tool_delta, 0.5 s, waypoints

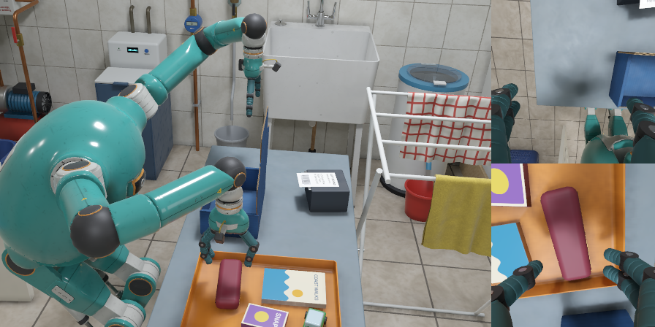R -24 823 946, 0 100 1, -98 0 20, 74, tips 0 -46 145, 12 45 147, -12 45 147. L 31 667 1492, 0 100 0, -11 0 -99, 126, tips 0 75 145, 12 -74 147, -12 -74 147. Base. Camera 902, 1 51 86, 100 -2 0

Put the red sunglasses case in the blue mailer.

R513491519500500480501t500499500i500501500m500501500 L500500500
